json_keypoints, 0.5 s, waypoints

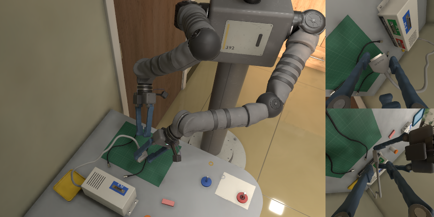R 467 -363 167, 76 8 -65, 43 68 59, 35. L 539 -351 103, 22 -61 -76, 25 -72 65, 52. Camera 1095 -202 1154, -61 -8 -79, -14 99 1
{"right": {"points": [376.0, -372.4, 245.0, 455.1, -381.4, 151.2, 478.6, -344.1, 183.3]}, "left": {"points": [512.9, -277.3, 194.4, 548.3, -376.6, 126.7, 530.1, -324.6, 79.6]}}

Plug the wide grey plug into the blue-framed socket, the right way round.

{"right": {"points": [376.3, -372.3, 245.5, 455.3, -381.3, 151.6, 478.9, -344.0, 183.7]}, "left": {"points": [512.8, -277.1, 194.4, 546.2, -370.6, 121.5, 532.3, -330.6, 85.1]}}
